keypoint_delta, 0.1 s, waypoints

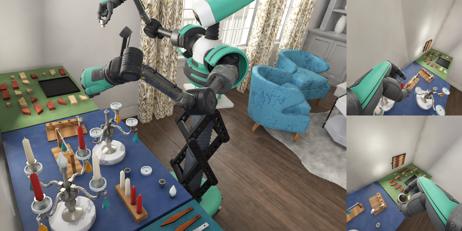R -347 279 1352, -19 90 -38, -89 1 46, 13, tips 15 27 124, 15 66 126, 6 45 63, -10 42 56, -22 42 51. L -201 339 691, -8 72 69, 99 0 11, 14, tips 15 -26 124, 16 -68 126, 6 -43 74, -10 -40 66, -21 -39 59. Base. Camera 891, 5 52 85, 100 -9 0

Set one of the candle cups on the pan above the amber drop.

R507529478489500506512500494t502519495i503482495m500500500r500500500l501499500 L500501499505499501496499500t500500500i500500500m500500499r500500499l500500500 B500500500
